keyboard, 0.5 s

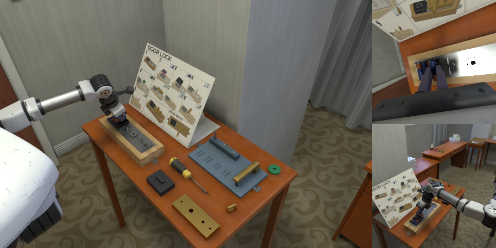R -297 772 954, 6 92 38, 63 26 -73, 13. Base. Camera 865, -2 65 76, 100 4 0

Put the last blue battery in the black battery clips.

> d1 f16 x13
